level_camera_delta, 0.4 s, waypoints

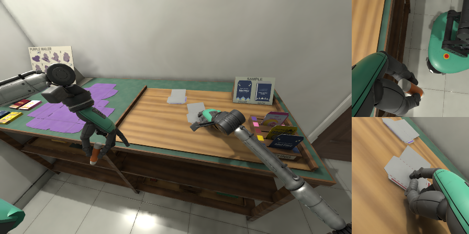R 106 441 407, -4 97 22, -13 -22 97, 0, tips 32 78 94, 29 112 121, 5 40 64, -10 37 58, -22 37 55. L -262 315 208, -37 79 -49, -81 -53 -23, 12, tips 16 -32 124, 21 -59 127, 4 -58 126, -20 -138 105, -20 -37 55. Base. Head 18 29. Camera 1204, -5 67 74, 100 7 0

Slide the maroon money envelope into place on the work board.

R469500426496499500500t500500500i499494502m500500500r500500500l500499500 L500500500500500500488t501489497i499508497m500505498r500499499l500501501 B500500500
